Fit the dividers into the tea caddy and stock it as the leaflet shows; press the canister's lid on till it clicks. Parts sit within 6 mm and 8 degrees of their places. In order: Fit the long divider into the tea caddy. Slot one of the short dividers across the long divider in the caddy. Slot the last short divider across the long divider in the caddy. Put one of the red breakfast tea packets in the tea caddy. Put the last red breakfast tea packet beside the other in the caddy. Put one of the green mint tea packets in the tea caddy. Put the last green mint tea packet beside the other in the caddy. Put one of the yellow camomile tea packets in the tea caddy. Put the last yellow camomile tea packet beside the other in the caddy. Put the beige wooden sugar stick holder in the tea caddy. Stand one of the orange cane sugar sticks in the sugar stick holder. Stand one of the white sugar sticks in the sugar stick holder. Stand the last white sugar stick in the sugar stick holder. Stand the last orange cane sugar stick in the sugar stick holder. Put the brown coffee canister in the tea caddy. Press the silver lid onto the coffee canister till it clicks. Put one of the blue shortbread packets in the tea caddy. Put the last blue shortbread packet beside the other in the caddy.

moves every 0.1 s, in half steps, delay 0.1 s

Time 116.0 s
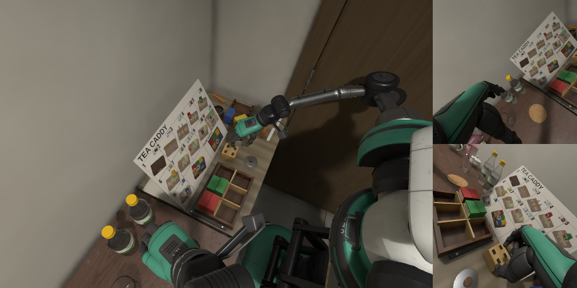C556 R534684377491600500401491486026t515519624i515575625m506544574r490540566l479539559e644621392 L487623268500600500576501435096t515512623i521394624m504394625r487393622l472396602e513631189

R535502575501538496500
R537502576501538496500
R537500576501538496500
R537500574499538496500
R535500573499538496500
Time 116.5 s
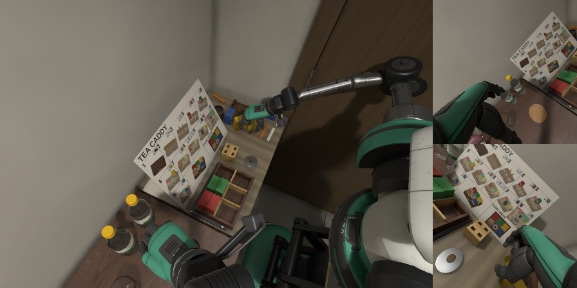C556 R544684397495600502402495521026t515519624i515575625m506544574r490540566l479539559e650608391 L487623268500600500576501435096t515512623i521394624m504394625r487393622l472396602e513631189

R535502573501538496500
R533502573500538498500
R530504562498536498500
R524506548498532498500
R516512530498524498500
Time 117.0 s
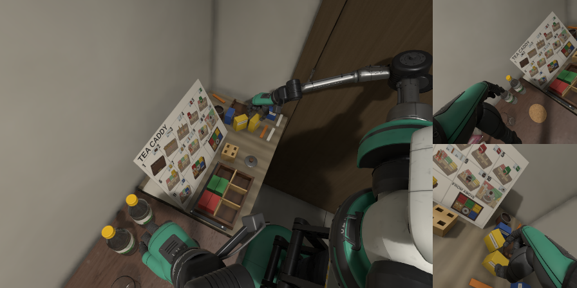C556 R553685416498600502416498554026t515519624i515575625m506544574r490540566l479539559e651602389 L487623268500600500576501435096t515512623i521394624m504394625r487393622l472396602e513631189

R507520514500516498500
R502518502
hold
R500502500
hold
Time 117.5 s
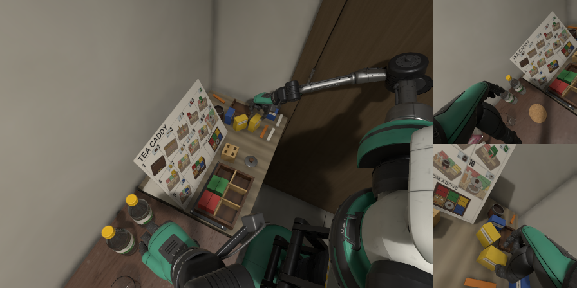C556 R555688420499600501424499564026t515519624i515575625m506544574r490540566l479539559e651605390 L487623268500600500576501435096t515512623i521394624m504394625r487393622l472396602e513631189

hold
hold
R500512498
R501526496498498500500
R501530496
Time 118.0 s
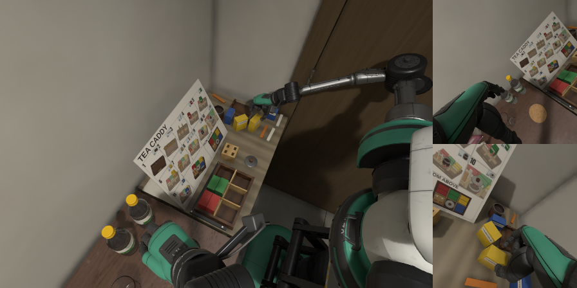C556 R555690420500600501423499564026t515519624i515575625m506544574r490540566l479539559e651606390 L487623268499600500576501435096t515512623i521394624m504394625r487393622l472396602e513631189

R498526498
R500514498
hold
hold
Rt500503500i500498500
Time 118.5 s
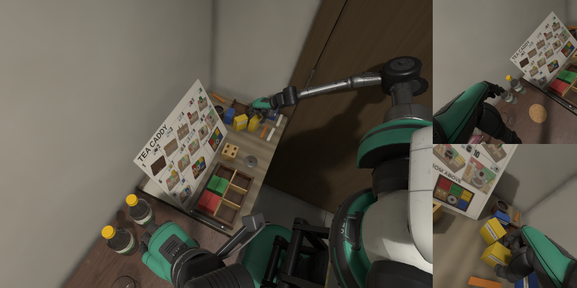C556 R555695419500600501423499564026t515519624i515575625m506544574r490540566l479539559e650608391 L487623268499600500576501435096t515512623i521394624m504394625r487393622l472396602e513631189

Rt500505500i500496500
Rt500505500
Rt500505500i500496500
Rt500504500i500496500
Rt500504500i500496500
Rt500504500i500496500
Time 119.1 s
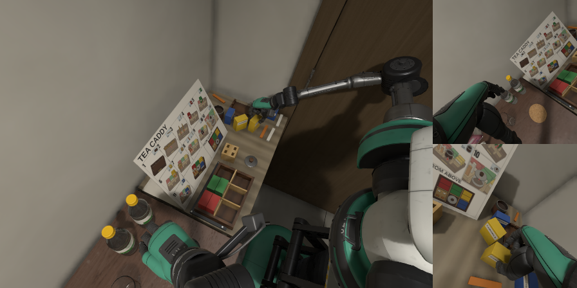C556 R555695419500600500423499564018t515525624i515571625m506544574r490540566l479539559e650608391 L487623268500600500576501435096t515512623i521394624m504394625r487393622l472396602e513631189

Rt500503499i500497499m500500499r500500499
Rt501507498i501493498m500500497r500500497l500500498
Rt501508498i501492498l501500497
R498498500m500500497r500500497
R494484490m500500497r500500497l501501497
R486468479m500500497r500500497
R476454460m500500497r500500497l500500498
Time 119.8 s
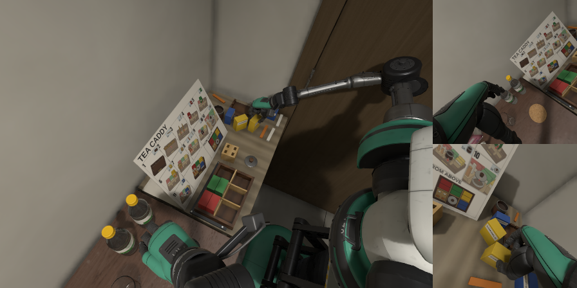C556 R555694419500600500423500564015t515527624i516568625m506544571r490540563l479539557e650608391 L487623268500600500576501435096t515512623i521394624m504394625r487393622l472396602e513631189

R465446443m500500497r500500497l500500498
R456450427500498500500
R452460418500494500500m500500497r500501497l500501498
R452472410500492500500
R453480406500492500500m500500497l500501498
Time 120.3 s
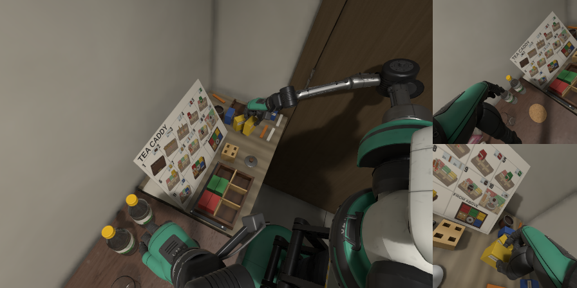C556 R545681403499600501422499562015t515527624i516568625m506544566r490540558l479540553e648612392 L487623268499600500576501435096t515512623i521394624m504394625r487393622l472396602e513631189

R453488404500490500500
R455492404500488500500m500501498r499501499l500501499e445574500
R458494403498488500500e437570497
R458494401498488500500e432568491
R462494400500486500500r500502499
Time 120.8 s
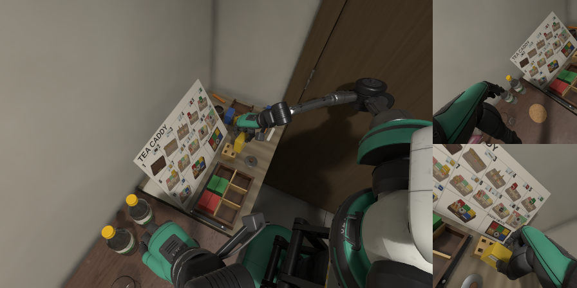C556 R533678377499600501416499555015t515527624i516568625m506545563r490541556l478542551e635632392 L487623268499600500576501435096t515512623i521394624m504394625r487393622l472396602e513631189

R464492400500484500500
R469498409500486500500
R471502424500488500500
R478510450
R485518474
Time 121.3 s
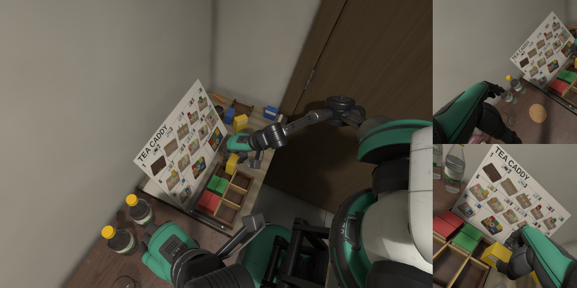C556 R524677352499600501410499544015t515527624i516568625m506545563r490543556l478542551e617646387 L487623268499600500576501435096t515512623i521394624m504394625r487393622l472396602e513631189

R494514490
hold
hold
hold
hold
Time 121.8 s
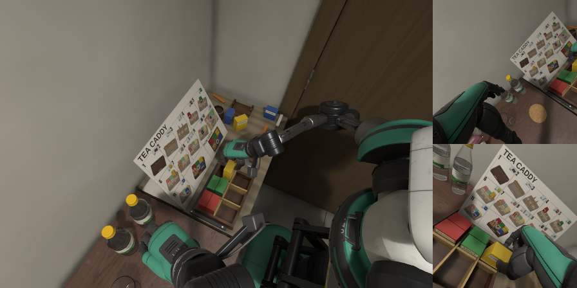C556 R522680349499600501410499543015t515527624i516568625m506545563r490543556l478542551e614649385 L487623268499600500576501435096t515512623i521394624m504394625r487393622l472396602e513631189

R499506504
R499514506
R501520504
R502520498
R502520498
R500522498
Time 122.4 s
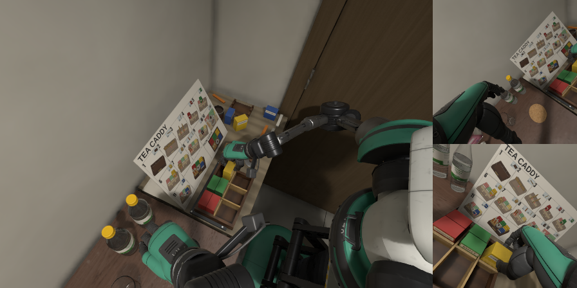C556 R522683349499600501410499543015t515527624i516568625m506545563r490543556l478542551e615650385 L487623268500600500576501435096t515512623i521394624m504394625r487393622l472396602e513631189

R500526500
R500530500
R500528500
R502524500
hold
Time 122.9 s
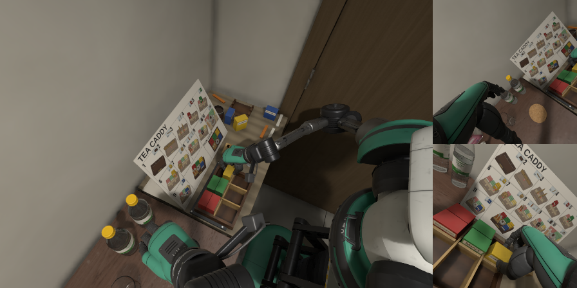C556 R522691349499600501410499543015t515527624i516568625m506545563r490543556l478542551e617652384 L487623268500600500576501435096t515512623i521394624m504394625r487393622l472396602e513631189

R500504500
hold
hold
R500498500t500506499i500494499
Rt500502500i500498500
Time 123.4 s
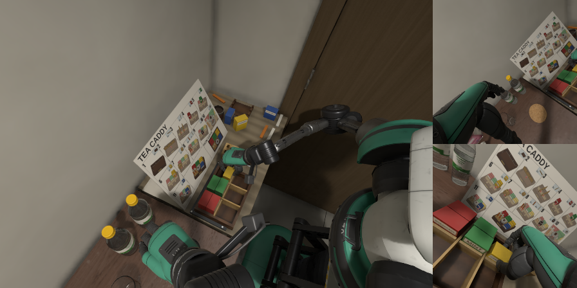C556 R522692349499600501410499543015t515527624i516568625m506545563r490543556l478542551e617652384 L487623268500600500576501435096t515512623i521394624m504394625r487393622l472396602e513631189

Rt500499500i500501500
Rt500499500
Rt500498500i500502500
Rt500498500
hold
Rt500497500m500499503r500499502l500499501
R500496500m500499506r500497503l500500503
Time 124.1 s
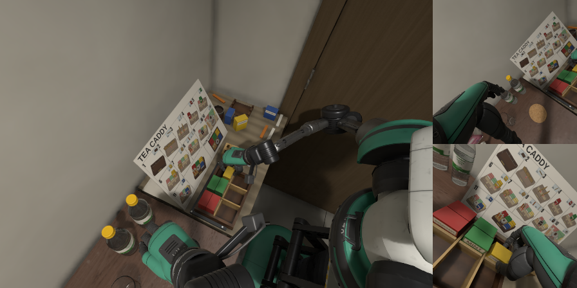C556 R522692349499600501410499543019t515524624i515571625m506545563r490543556l478542551e617652384 L487623268500600500576501435096t515512623i521394624m504394625r487393622l472396602e513631189

R500480500i500501500r500498506l500499504e496488507
R503464507500498500500t500498500i500503500m500500506r500499504l501497504
R509462533502488502500t500492500i500508500m500500506r500500503l501498505
R515470561501476504500t500487500i500513500r500500502
R521484582501468504500t500485500i500514500r500500502
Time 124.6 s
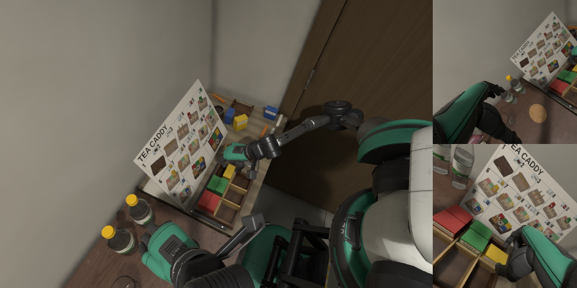C556 R522686352499600501408498540024t515520624i515574625m506544571r490540561l479539556e619648386 L487623268500600500576501435096t515512623i521394624m504394625r487393622l472396602e513631189

R524494597501464506500t500490500m500500501r500500502l500500502
R527500604501464506500r500500502
R525500604501464506500r500500502
R525500604500464508500r500500502
R524500606500464508500
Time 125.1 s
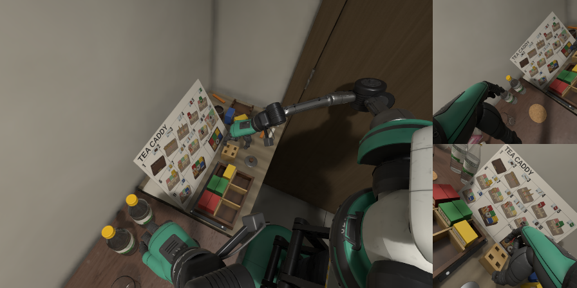C556 R529685377494600501401494508046t515505624i515588625m506544574r490540565l478539560e638628393 L487623268500600500576501435096t515512623i521394624m504394625r487393622l472396602e514631189

R524500606498464508500
R525502604498464508500
R523502603498464508500
R522502599498464508500
R519502584499466506500
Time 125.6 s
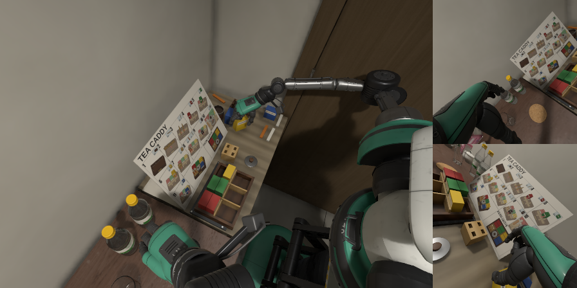C556 R535685406487599498404487476046t515505624i515588625m506544574r490540566l478539560e642623393 L487623268499600500576501435096t515512623i521394624m504394625r487393622l472396602e514631189

R516508567499470506500
R508518537499480504500
R504522511500490502500
R502514500
hold
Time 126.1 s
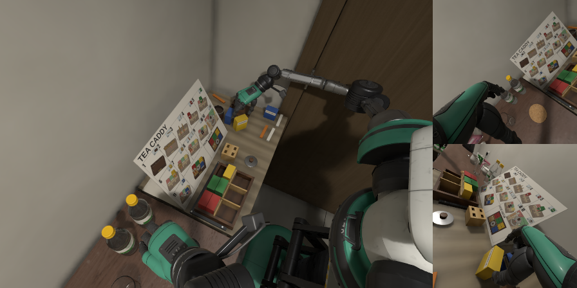C556 R538688420484598493412482456046t515505624i515588625m506544574r490540566l478539560e634632392 L487623268499600500576501435096t515512623i521394624m504394625r487393622l472396602e513631189

hold
R500500500
hold
R500500500
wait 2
R500512500
R502526500
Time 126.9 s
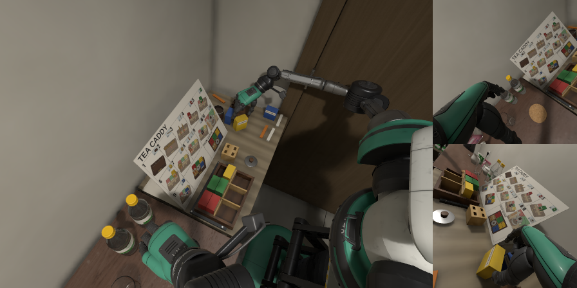C556 R538689420484598493412483456046t515505624i515588625m506544574r490540566l478539560e634632392 L487623268500600500576501435096t515512623i521394624m504394625r487393622l472396602e513631189

R502530500
R500524500
R500512498
hold
hold
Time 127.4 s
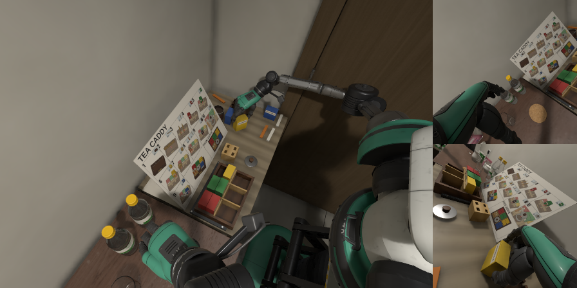C556 R538695420484598493412483456046t515505624i515588625m506544574r490540566l478539560e633635392 L487623268500600500576501435096t515512623i521394624m504394625r487393622l472396602e513631189

R500500500t500502500i500497500
Rt500504500i500495500e497494503
Rt500504500i500495500
Rt500504500i500495500
Rt500504500i500495500
Ri500495500
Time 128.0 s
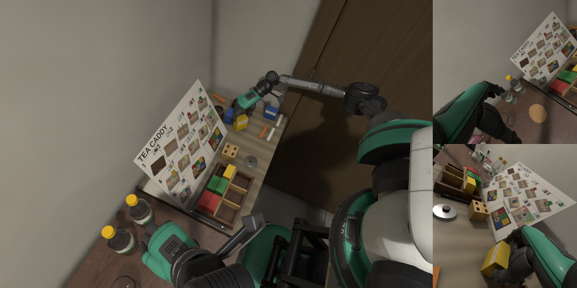C556 R538695420484598493412483456039t515509624i515583625m506544574r490540566l478539560e633634392 L487623268500600500576501435096t515512623i521394624m504394625r487393622l472396602e513631189

Rt500501500i500499500
Rt500505500i500495500m500500499r500500499l501500499
R500498498t501508500i501492500m500500497r500500497l501500497
R496484491500496500500
R492470482500494500500t501509499i501491499m500500497r500500497
R484460462500488500500t500510499m500500497r500500497l501500497
R476454442500482500500i500491499m500500497
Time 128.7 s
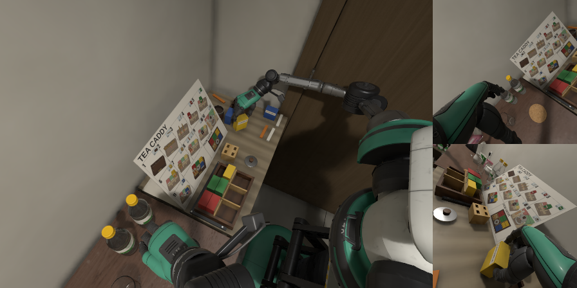C556 R537692418484598493413483454036t515511625i516580626m506544571r490540563l479539557e633633392 L487623268500600500576501435096t515512623i521394624m504394625r487393622l472396602e513631189

R469454428500476500500m500500497r500500497
R467460417500472500500m500500497r500500497l500500498
R468464413500472500500
R468466411500472500500m500500497r500501497l500501498
R468468411500474500500
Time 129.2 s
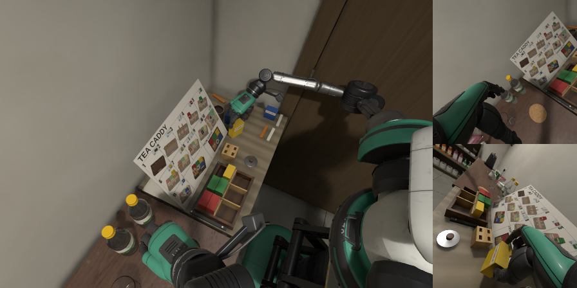C556 R530681399486599490425483436036t515511624i515580625m506544566r490540559l479539553e630633393 L487623268500600500576501435096t515512623i521394624m504394625r487393622l472396602e513631189

R467470409500474500500e461508500
R467472409498474500500m500501498r499501499l500501499e455508498
R467474409498474500500
R467478407500474500500
R469480409500476500500r500502499l500501499
